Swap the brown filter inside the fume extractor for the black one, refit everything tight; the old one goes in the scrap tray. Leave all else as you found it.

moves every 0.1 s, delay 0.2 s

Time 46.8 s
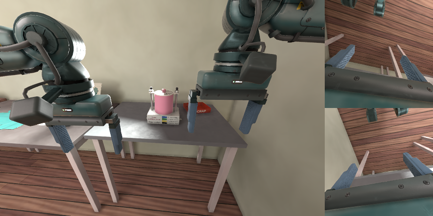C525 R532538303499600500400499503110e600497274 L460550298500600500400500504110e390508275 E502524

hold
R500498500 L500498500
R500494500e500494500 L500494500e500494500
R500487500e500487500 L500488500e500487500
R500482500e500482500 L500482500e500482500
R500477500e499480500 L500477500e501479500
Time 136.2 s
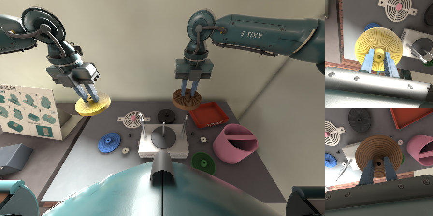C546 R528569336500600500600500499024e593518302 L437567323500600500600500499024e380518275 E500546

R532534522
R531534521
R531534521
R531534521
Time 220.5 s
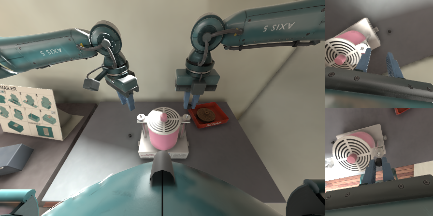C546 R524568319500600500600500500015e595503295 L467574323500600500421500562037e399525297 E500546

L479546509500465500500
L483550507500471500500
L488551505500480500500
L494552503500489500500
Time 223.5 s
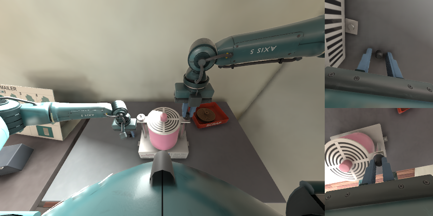C546 R524580319500600500600500500015e594508298 L455639329500600500400500500029e395555294 E500546

R500519500
R500515500
hold
hold
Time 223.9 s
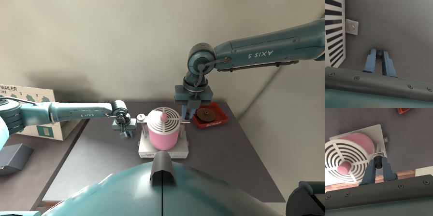C546 R524582319500600501600500499016e594509298 L455639329500600500400500501016e395555294 E500546

R500508500
R500505500
R499501500
R499498500 L499502501
hold
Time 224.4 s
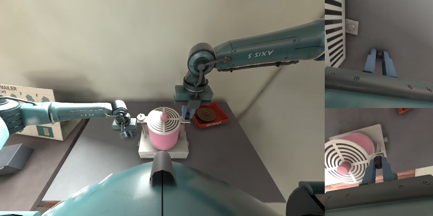C546 R524582319500600500600500499015e595509298 L455639329500600500400500501016e395555294 E500546

hold
R499499500500500500521 L499491500
L499479500
R500500500 L500463500
R501499500e498496499 L501452500
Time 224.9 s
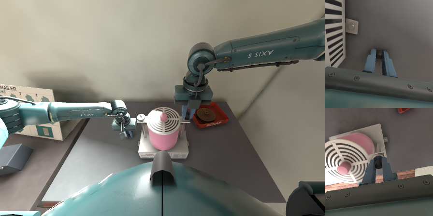C546 R524582318500600500600500499016e594509298 L454637329500600500400500500016e395554294 E500546

R501489500 L500447500
R501478500 L500445500
R509472500 L501446499
R519472502500500500523e508496491 L504447498e500475500
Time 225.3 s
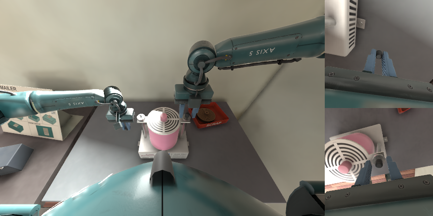C546 R524580319500600500600500500036e594507297 L454618329500600501400500500016e391545292 E500546

R534482504e526499480 L512448495e505475504
R546495504500500500500 L519450492e510476507
R552501504 L526454488
R552502505 L531458486
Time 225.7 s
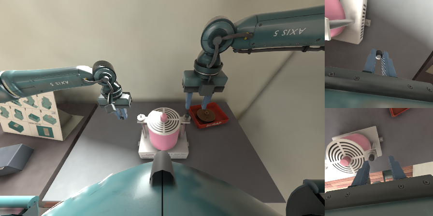C546 R533569320500600500600500500051e602505291 L457595328500600500400500500016e391535292 E500546

R551503505 L535464485
R546502505 L536471484
R535502504 L530480487
R524501502e510505487 L521488491
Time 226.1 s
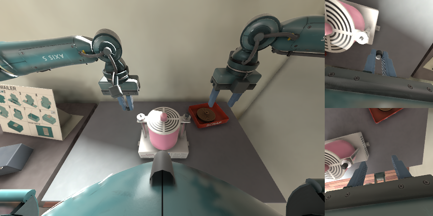C546 R556569322500600500600500500059e617512279 L470575322500600500400500500016e399525298 E500546

R511501501 L511495495
hold
R500500500
hold
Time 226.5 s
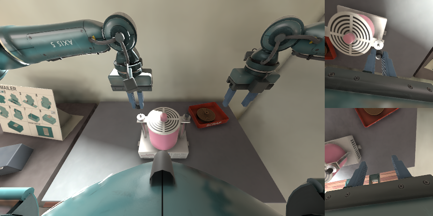C546 R567570323500600500600500500059e623515272 L480569318500600500400500500016e407521302 E500546

L500502500
L500509501
L499517501
L499519500
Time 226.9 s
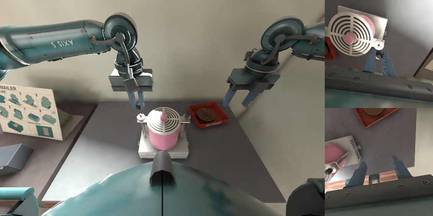C546 R567570323500600500600500499059e623515272 L480569318500600500400500500016e407521302 E500546

L500517500
L500514500
L500511500
L500506500
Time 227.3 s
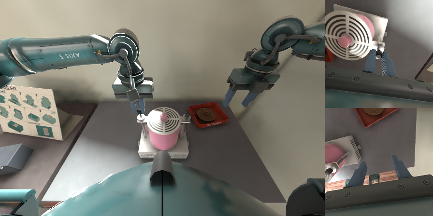C546 R567570323500600500600500499059e623515272 L480577318500600500400500500016e407525302 E500546

hold
hold
hold
L500506500
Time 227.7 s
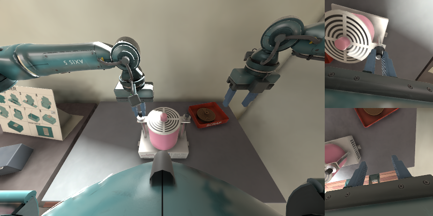C546 R567570323500600500600500499059e623515272 L480580318500600500400500500016e406526302 E500546

L500512500
L500516501
L500520501e500506501
L500520501
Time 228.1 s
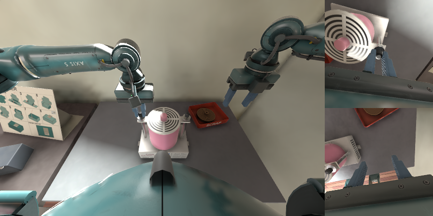C546 R567570323500600500600500499059e623515273 L480581318500600501400500500016e406527303 E500546

L500515500
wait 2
L500509500
L500505500
L500501500
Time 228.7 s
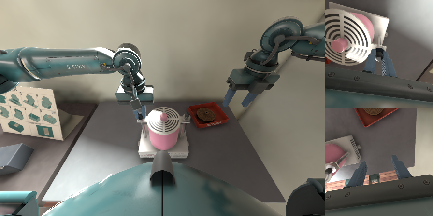C546 R567570323500600500600500499059e623516273 L480583318500600501400500500016e406527303 E500546

L500498500
hold
hold
L500499500500500500521
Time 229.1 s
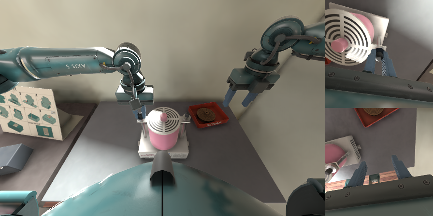C546 R567570323500600500600500499059e623515272 L480583318500600500400500500016e406527302 E500546

hold
L500500500
L500500500
L500497500
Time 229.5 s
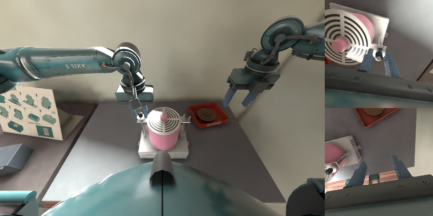C546 R567570323500600500600500499059e623515272 L480582318501600501400501500032e406527302 E500546

L500492500
L500485499
L498480500
L491475501
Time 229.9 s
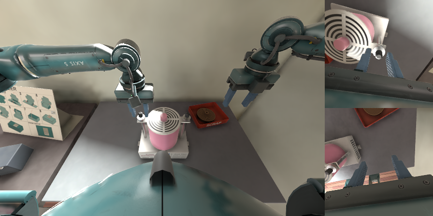C546 R567570323500600500600500500059e623515272 L480580318500600500400500500037e406526302 E500546

L481473503500500500523
L466482504
L454495506
L449501507e464507472
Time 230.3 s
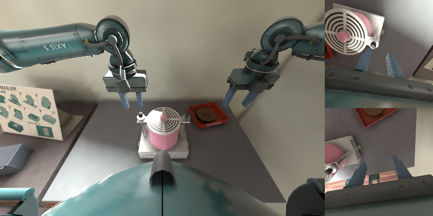C546 R567570323500600500600500499059e623515272 L474569319501600501400501500042e403522300 E500546

L448502507e467506470
L450502507e472506471
L454502506
L464502505
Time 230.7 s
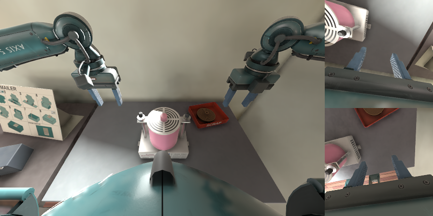C546 R567570323500600500600500499059e623515272 L451569322501600500400501500060e388525287 E500546

L476501504
L489500502
L497500500
L500500500
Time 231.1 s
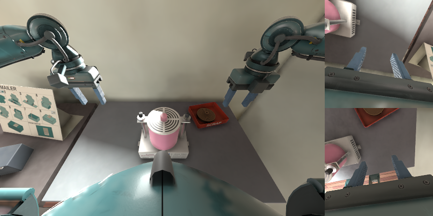C546 R567570323500600500600500499059e623515272 L437570323501600500400501500060e380528278 E500546

hold
hold
hold
hold
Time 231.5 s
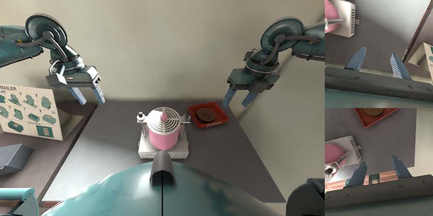C546 R567570323500600500600500499059e623515272 L437570323500600500400500500060e379528277 E500546

hold
hold
hold
hold
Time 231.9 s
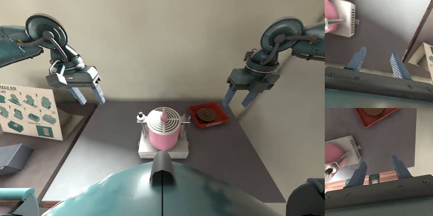C546 R567570323500600500600500499059e623515272 L437570323500600500400500500060e379528277 E500546

done
